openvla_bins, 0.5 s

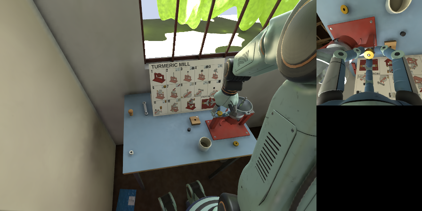R 298 35 663, 10 63 77, -85 -35 39, 28, tips 0 -21 147, 20 11 146, -19 11 146. Base. Camera 676, 0 -64 -77

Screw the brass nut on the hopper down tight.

128 128 128 128 128 128 8 128 144 119 109 117 116 147 117 116 128 128 128
